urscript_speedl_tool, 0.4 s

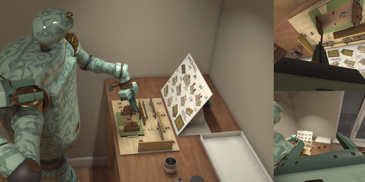R -288 652 931, 90 8 43, 44 -20 -88, 110. L 42 1108 1444, 38 91 -19, 45 0 89, 3. Base. Camera 1276, 3 57 82, 100 -5 0

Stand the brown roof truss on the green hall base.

speedl(in_tool([0.000, 0.000, 0.000, 0.00, 0.00, 0.00]), a=5) # right
rq_move(0) # right
speedl(in_tool([0.085, 0.057, 0.022, -0.30, -0.02, -0.63]), a=5) # left
rq_move(254) # left
set_base([0.000, 0.000, 0.000])
